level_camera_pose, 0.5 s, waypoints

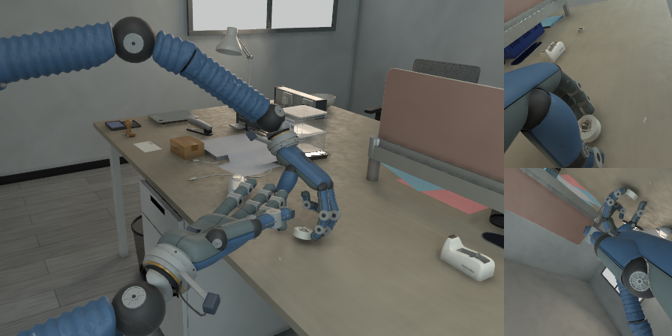R -2 291 766, 28 -86 44, 43 52 74, 45, tips 92 165 119, 46 229 154, 7 244 163, -30 226 162. L 142 592 1068, -13 96 -26, -91 -1 41, 72, tips 26 -26 198, 41 -124 200, 11 -124 199, -18 -65 107. Camera 625, 1 37 93, 100 -2 0
R500573442528414544543552574045t500500500i500500500m500500500r500500500 L536648517487596474409499541072t500500500i500500500m500500500r500500500

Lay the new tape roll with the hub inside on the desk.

Rr500504493 L537647516
